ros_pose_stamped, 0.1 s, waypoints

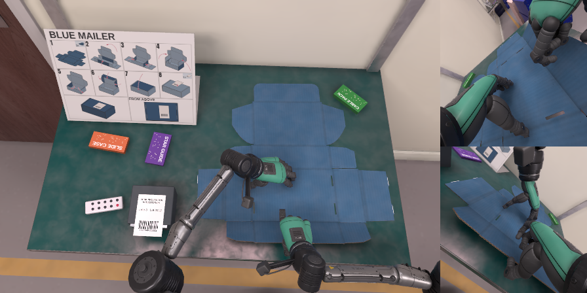R 402 41 816, 8 0 -100, 99 10 8, 29, tips 16 17 106, 16 78 108, 6 44 74, -10 40 66, -22 39 60. L 552 67 795, 4 -3 -100, -10 99 -3, 96, tips 15 13 123, 21 -106 124, 4 -106 125, -13 -107 122, -28 -104 102. Base. Camera 210 210 1848, 40 1 -91, 2 -100 0
right_pose: {position: {x: 0.4016, y: 0.0407, z: 0.8157}, orientation: {x: 0.671, y: 0.740, z: 0.028, w: 0.028}}
right_gripper: {position: 0.0286}
right_thumb: {thumb_x: 0.0158, thumb_y: 0.0173, thumb_z: 0.1063}
right_index: {index_x: 0.0159, index_y: 0.0779, index_z: 0.1075}
right_middle: {middle_x: 0.0059, middle_y: 0.0439, middle_z: 0.0744}
right_ring: {ring_x: -0.0100, ring_y: 0.0403, ring_z: 0.0661}
right_little: {little_x: -0.0215, little_y: 0.0391, little_z: 0.0602}
left_pose: {position: {x: 0.5518, y: 0.0672, z: 0.7946}, orientation: {x: -0.051, y: 0.998, z: -0.016, w: 0.017}}
left_gripper: {position: 0.0960}
left_thumb: {thumb_x: 0.0145, thumb_y: 0.0129, thumb_z: 0.1225}
left_index: {index_x: 0.0211, index_y: -0.1057, index_z: 0.1242}
left_middle: {middle_x: 0.0038, middle_y: -0.1062, middle_z: 0.1252}
left_ring: {ring_x: -0.0125, ring_y: -0.1069, ring_z: 0.1216}
left_little: {little_x: -0.0281, little_y: -0.1044, little_z: 0.1022}
base: {forward: 0.0000, left: 0.0000, turn_left: 0.000}

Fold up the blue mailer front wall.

right_pose: {position: {x: 0.3881, y: 0.0392, z: 0.7894}, orientation: {x: 0.674, y: 0.738, z: 0.024, w: 0.026}}
right_gripper: {position: 0.0227}
right_thumb: {thumb_x: 0.0142, thumb_y: 0.0213, thumb_z: 0.1036}
right_index: {index_x: 0.0154, index_y: 0.0779, index_z: 0.1078}
right_middle: {middle_x: 0.0059, middle_y: 0.0439, middle_z: 0.0737}
right_ring: {ring_x: -0.0101, ring_y: 0.0398, ring_z: 0.0661}
right_little: {little_x: -0.0211, little_y: 0.0398, little_z: 0.0597}
left_pose: {position: {x: 0.5529, y: 0.0680, z: 0.7790}, orientation: {x: -0.052, y: 0.999, z: -0.001, w: 0.007}}
left_thumb: {thumb_x: 0.0164, thumb_y: 0.0089, thumb_z: 0.1245}
left_middle: {middle_x: 0.0020, middle_y: -0.1095, middle_z: 0.1258}
base: {forward: -0.0001, left: 0.0002, turn_left: 0.000}
